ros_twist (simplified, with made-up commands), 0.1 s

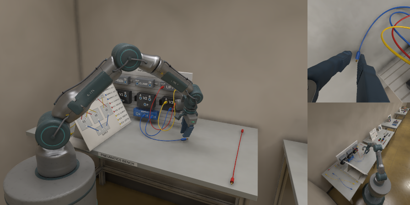R 558 -367 63, 24 22 -95, 70 64 32, 20. Base. Camera -523 -722 593, 85 43 -31, 46 -89 3

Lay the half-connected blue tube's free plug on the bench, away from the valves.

twist: {linear: {x: 0.004, y: 0.014, z: -0.016}, angular: {x: -0.01, y: 0.00, z: 0.14}}
gripper: {position: 0.020}
cmd_vel: {linear: {x: 0.000, y: 0.000}, angular: {z: 0.00}}
